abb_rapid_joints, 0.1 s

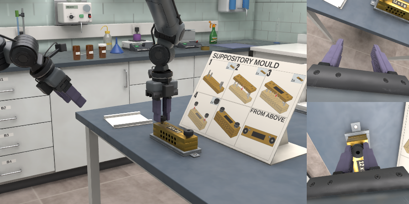R joints 54 -2 -84 21 -58 -17 -141, 536 -103 73, 0 0 -100, 91 -40 0, 26. L joints 29 32 -114 109 61 -59 -141, 302 56 160, 64 -17 -74, -26 -97 0, 64. Torso joints 722. Base. Camera -487 -761 438, 80 54 -25, 56 -83 0
T_ROB_R: MoveAbsJ [54.2,-1.8,-83.9,20.5,-57.5,-17.4,-141.0], vmax, fine, tool0;
T_ROB_R: g_MoveTo 25.5;
T_ROB_L: MoveAbsJ [29.2,31.6,-114.1,109.3,61.4,-59.3,-141.0], vmax, fine, tool0;
T_ROB_L: g_MoveTo 63.6;
Set_torso [722.4];
Set_base [0.0,0.0,0.0];

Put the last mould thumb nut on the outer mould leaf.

T_ROB_R: MoveAbsJ [52.6,-0.8,-76.2,21.6,-57.2,-23.9,-119.1], vmax, fine, tool0;
T_ROB_R: g_MoveTo 16.3;
